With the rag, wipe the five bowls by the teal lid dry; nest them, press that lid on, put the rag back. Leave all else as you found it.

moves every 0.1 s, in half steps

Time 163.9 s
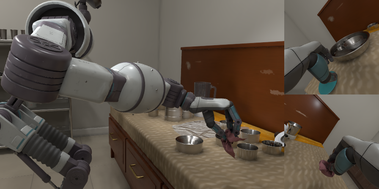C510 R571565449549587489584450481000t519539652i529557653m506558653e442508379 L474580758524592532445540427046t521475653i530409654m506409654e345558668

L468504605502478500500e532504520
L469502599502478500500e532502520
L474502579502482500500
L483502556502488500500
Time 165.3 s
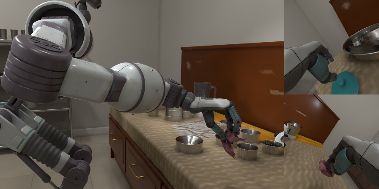C510 R571565449549587489584450481000t519539652i529557653m506558653e442508379 L466581782519591536458541419046t521475653i530409654m506409654e352559673

L500512502491500505500
L499524504481500510500
L499534508474500513500
L499538508470500514500
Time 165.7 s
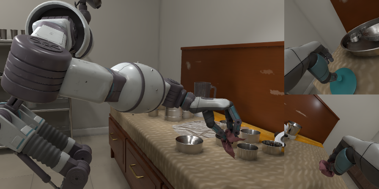C510 R571565449549587489584450481000t519539652i529557653m506558653e442508379 L465586782513596525456529415046t521475653i530409654m506409654e353554679

L499538508470500516500
L497538508470500516500
L497550506474500513500
L499558506481500510500
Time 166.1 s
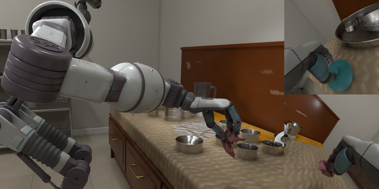C510 R571565449549587489584450481000t519539652i529557653m506558653e442508379 L464595783502600505455505411046t521475653i530409654m506409654e359546688

L499554504489500505500
L500538502
L498522498
hold
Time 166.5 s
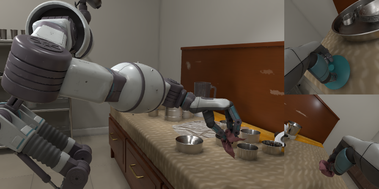C510 R571565449549587489584450481000t519539652i529557653m506558653e442508379 L464604783500600500454500411046t521475653i530409654m506409654e361547688

hold
hold
Lt500498500m500501500
Lt500495500i500504500m500505500
hold
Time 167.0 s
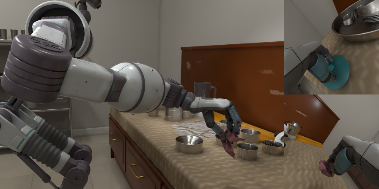C510 R571565449549587489584450481000t519539652i529557653m506558653e442508379 L464604783500600500454500411041t521472653i530411654m506411654e361547688

Lt500496500m500505500
Lt500497500i500504500m500505500
Lt500497500m500505500
Lt500497500i500503500m500505500
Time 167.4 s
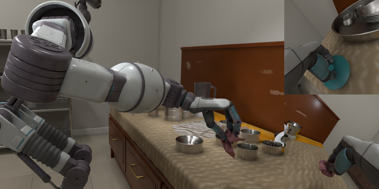C510 R571565449549587489584450481000t519539652i529557653m506558653e442508379 L464604783500600500454500411032t521469653i530416654m506417654e361547688

Lt500497500i500504500m500505500
Lt500497500m500505500
Lt500496500i500504500m500505500
Li500504500m500505500
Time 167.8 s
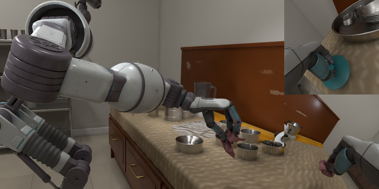C510 R571565449549587489584450481000t519539652i529557653m506558653e442508379 L464604783500600500454500411023t521465653i530420654m506423654e361547688

Lt500496500m500505500
Lt500496500i500504500m500505500
Lt500501500i500504500m500499500
hold
Li500501500m500499499
Lt500493499i500501499m500504499
Lt501490498i500503499m500505499
